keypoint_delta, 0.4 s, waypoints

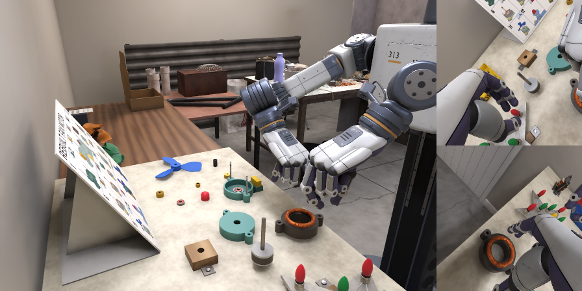R 165 365 630, 0 100 0, 60 0 -80, 96, tips 15 -10 124, 24 103 125, 6 104 125, -10 40 66, -21 39 60. L 184 296 466, -1 100 0, 100 1 6, 14, tips 15 -32 124, 24 -61 125, 6 -62 125, -10 -40 65, -21 -39 59. Base. Camera 462, -1 38 92, 100 2 0

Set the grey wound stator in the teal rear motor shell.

R514532464484500486516500514t500500500i500501500m500500500r500500500l501500500 L500504498496500500504500500t500500500i500500500m500500500r500500500l500500500 B499500500
